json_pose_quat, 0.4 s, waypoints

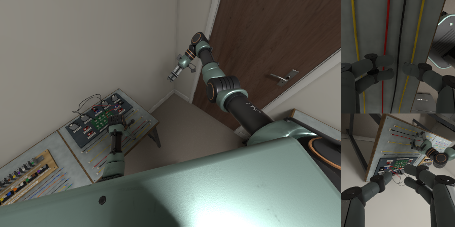R 641 -137 329, -18 69 -70, -81 30 50, 18, tips 0 -18 146, 12 17 147, -12 17 147. L 451 204 33, 0 0 -100, -77 -64 0, 10, tips 0 14 129, 12 -13 131, -12 -13 131. Base. Camera 121 -16 812, 50 -11 -86, -22 -98 0
{"right": {"position": [0.641, -0.137, 0.329], "rotation": [0.100, -0.458, 0.801, 0.371], "gripper": 0.018, "thumb": [0.000, -0.018, 0.146], "index": [0.012, 0.017, 0.147], "middle": [-0.012, 0.017, 0.147]}, "left": {"position": [0.451, 0.204, 0.033], "rotation": [0.000, 0.906, -0.423, -0.002], "gripper": 0.010, "thumb": [0.000, 0.014, 0.129], "index": [0.012, -0.013, 0.131], "middle": [-0.012, -0.013, 0.131]}, "base": [0.000, 0.000, 0.000]}

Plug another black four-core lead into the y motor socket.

{"right": {"position": [0.641, -0.136, 0.329], "gripper": 0.019, "thumb": [0.000, -0.019, 0.146]}, "left": {"position": [0.452, 0.200, -0.001], "rotation": [0.000, 0.907, -0.421, 0.001], "index": [0.012, -0.014, 0.131]}}
